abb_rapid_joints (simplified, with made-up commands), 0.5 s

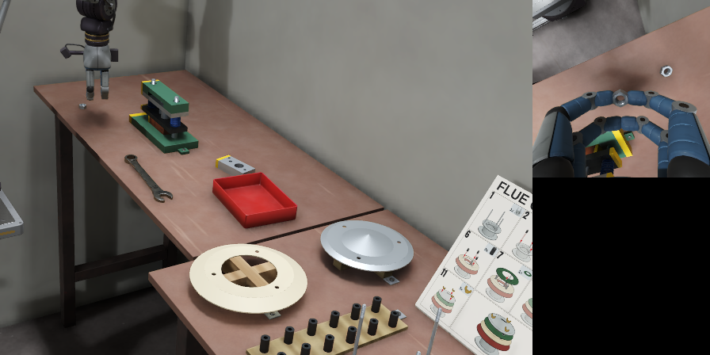R joints -33 23 112 0 45 -36, 720 269 923, 0 0 -100, 36 93 0, 12, tips 19 -15 131, 18 14 130, -18 5 127, -18 -6 128. Torso joints 359. Camera 25 -1435 1650, 54 71 -45, 83 -55 10
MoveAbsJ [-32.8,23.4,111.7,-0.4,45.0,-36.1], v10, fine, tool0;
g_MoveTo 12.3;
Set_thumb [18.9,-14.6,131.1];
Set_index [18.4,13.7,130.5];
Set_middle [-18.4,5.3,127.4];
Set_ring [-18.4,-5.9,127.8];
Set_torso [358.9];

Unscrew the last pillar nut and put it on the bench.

MoveAbsJ [-32.7,28.8,114.2,-0.1,37.0,-15.7], v150, fine, tool0;
g_MoveTo 0.3;
Set_thumb [18.9,-8.6,127.6];
Set_index [18.4,4.7,126.0];
Set_middle [-18.4,0.3,124.9];
Set_ring [-18.4,-0.9,125.2];
